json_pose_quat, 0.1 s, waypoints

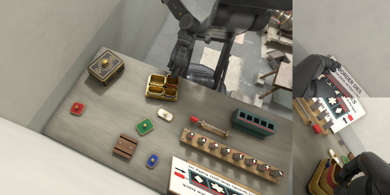R 287 -270 867, 32 -26 -91, 95 5 32, 0, tips 15 39 124, 24 53 125, 6 53 125, -10 42 56, -22 41 51. L 501 244 1104, 27 -96 2, -96 -27 -4, 96, tips 15 12 123, 21 -106 124, 4 -106 125, -13 -107 122, -28 -104 102. Base. Camera 735 -352 1580, -40 -3 -91, -14 99 3
{"right": {"position": [0.287, -0.270, 0.867], "rotation": [0.210, 0.687, 0.695, 0.023], "gripper": 0.000, "thumb": [0.015, 0.039, 0.124], "index": [0.024, 0.053, 0.125], "middle": [0.006, 0.053, 0.125], "ring": [-0.010, 0.042, 0.056], "little": [-0.022, 0.041, 0.051]}, "left": {"position": [0.501, 0.244, 1.104], "rotation": [0.418, 0.550, -0.436, 0.577], "gripper": 0.096, "thumb": [0.015, 0.012, 0.123], "index": [0.021, -0.106, 0.124], "middle": [0.004, -0.106, 0.125], "ring": [-0.013, -0.107, 0.122], "little": [-0.028, -0.104, 0.102]}, "base": [0.000, 0.000, 0.000]}

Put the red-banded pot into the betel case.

{"right": {"position": [0.287, -0.270, 0.862], "rotation": [0.211, 0.686, 0.696, 0.017], "thumb": [0.015, 0.048, 0.121], "index": [0.023, 0.049, 0.124], "middle": [0.006, 0.047, 0.123], "little": [-0.021, 0.041, 0.051]}, "left": {"position": [0.501, 0.244, 1.105]}}
